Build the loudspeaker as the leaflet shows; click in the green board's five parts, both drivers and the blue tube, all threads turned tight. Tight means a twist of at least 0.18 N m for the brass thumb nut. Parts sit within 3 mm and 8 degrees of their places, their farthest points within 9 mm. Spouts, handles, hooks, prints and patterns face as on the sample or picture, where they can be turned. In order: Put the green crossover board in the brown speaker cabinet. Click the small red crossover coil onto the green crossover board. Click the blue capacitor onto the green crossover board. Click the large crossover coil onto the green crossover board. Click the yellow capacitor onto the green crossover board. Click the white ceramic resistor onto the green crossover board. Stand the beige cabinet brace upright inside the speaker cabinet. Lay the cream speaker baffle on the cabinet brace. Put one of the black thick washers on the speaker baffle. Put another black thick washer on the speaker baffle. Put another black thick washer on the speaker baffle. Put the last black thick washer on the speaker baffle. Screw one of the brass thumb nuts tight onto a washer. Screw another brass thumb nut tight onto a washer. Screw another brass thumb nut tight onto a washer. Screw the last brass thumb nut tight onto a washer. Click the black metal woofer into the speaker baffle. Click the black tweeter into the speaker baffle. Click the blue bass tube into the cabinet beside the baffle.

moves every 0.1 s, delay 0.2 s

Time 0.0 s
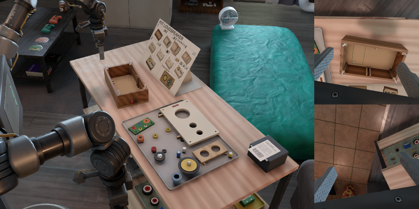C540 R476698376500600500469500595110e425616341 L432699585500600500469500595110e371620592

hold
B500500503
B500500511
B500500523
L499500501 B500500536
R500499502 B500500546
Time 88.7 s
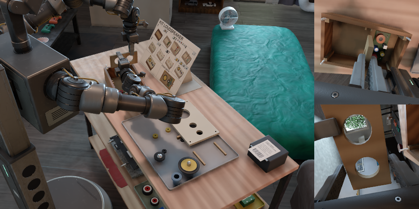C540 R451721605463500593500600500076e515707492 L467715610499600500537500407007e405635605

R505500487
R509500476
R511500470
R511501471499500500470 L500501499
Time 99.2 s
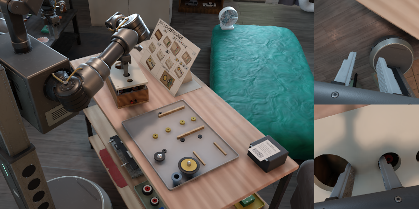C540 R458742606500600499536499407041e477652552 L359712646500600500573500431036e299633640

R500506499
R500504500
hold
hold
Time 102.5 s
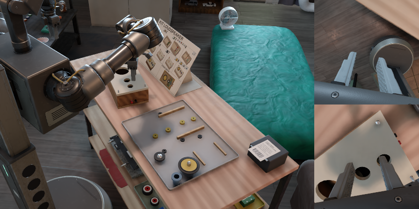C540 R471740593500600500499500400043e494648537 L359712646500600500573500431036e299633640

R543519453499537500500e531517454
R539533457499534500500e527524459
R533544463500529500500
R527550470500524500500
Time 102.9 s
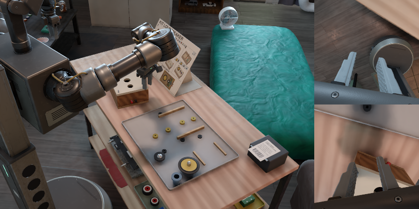C540 R491741572500600500443500418035e509651517 L359712646500600500573500431036e299633640

R521550477500519500500
R515541484500513500500
R508529491500507499500
R503515496500503499500
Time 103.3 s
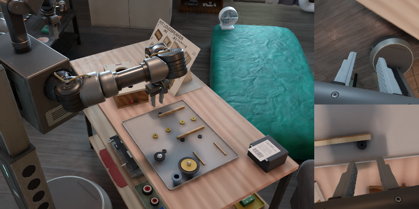C540 R502760559500600500418500443035e516665506 L359712646500600500573500431036e299633640

hold
hold
R500499500
hold
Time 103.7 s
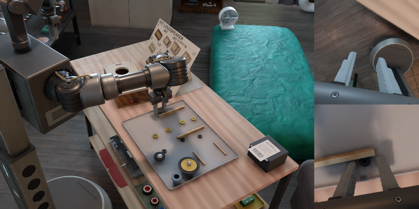C540 R505768557500600500414500448035e517670505 L359712646500600500573500431036e299633640

R501501500
R502505501
R502507502
R501508501
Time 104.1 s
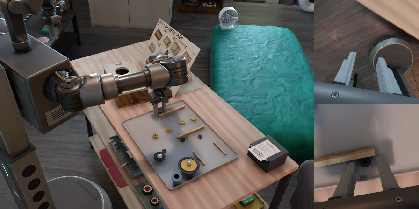C540 R505768557500600500414500448035e517670505 L359712646500600500573500431036e299633640

R500506500
hold
hold
hold
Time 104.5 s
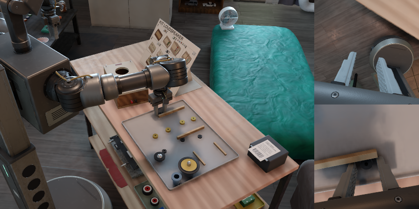C540 R505770558500600500414500448035e517672505 L359712646500600500573500431036e300633640

R500500500500500500492
hold
hold
R500500500500500500492
hold
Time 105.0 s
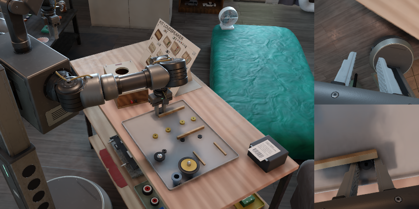C540 R505771558500600500414500448027e517672505 L359712646500600500573500431036e299633640

R500500500500500500492
hold
R500500500500500500492
R500496500
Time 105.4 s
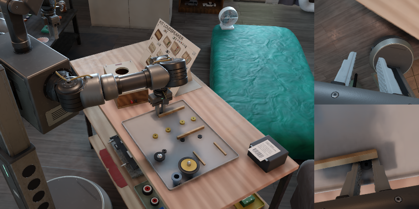C540 R505771558500600500414500448020e517672505 L359712646500600500573500431036e299633640

R500489500
R500483500
R500482499e500485497
R500486500
R500492500
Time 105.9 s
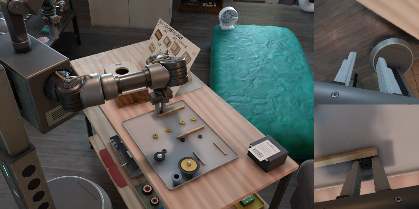C540 R505767558500600500414500448020e517670505 L359712646500600500573500431036e299633640

R500498500
hold
hold
hold
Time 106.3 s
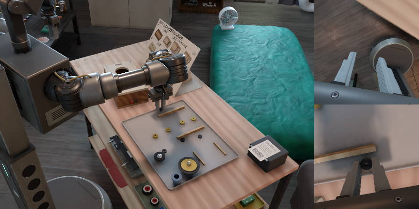C540 R505763558500600500415500448020e517667504 L359712646500600500573500431036e300633640

R495493506
R490486514
R483475525
R477467532
R473461538e479468536
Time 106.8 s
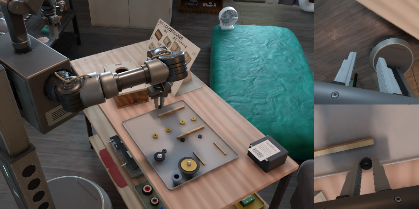C540 R504761560500600500414500448020e516666506 L360712646500600500573500431036e299633640

R472459540e475464537
R473459539e473466535
R474463535e475474529
R480472527e478477523
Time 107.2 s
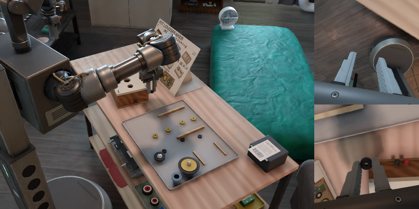C540 R492745575501600500414500448020e509655519 L359712646500600500573500431036e300633640

R487481518e482480516
R494490509e490487507
hold
hold
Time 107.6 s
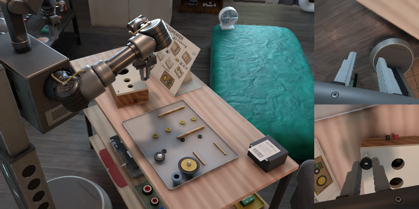C540 R485736584500600500414500448020e500645528 L359712646500600500573500431036e300633640

R501500500
hold
hold
R500508500
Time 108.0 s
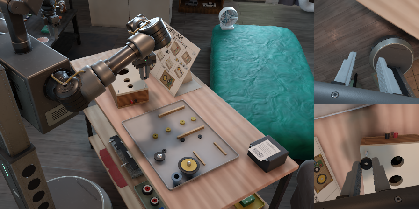C540 R485735585500600500414500448020e499644529 L359712646500600500573500431036e300633640

R500516500
R500522500
R501520500
R501517500
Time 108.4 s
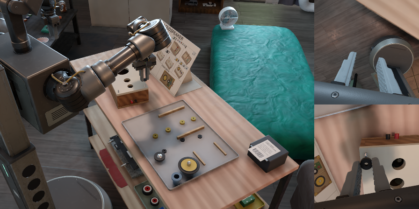C540 R485738585500600500414500448020e499646529 L359712646500600500573500431036e299633640

R500512500
R500511499
R500511499
R500508500
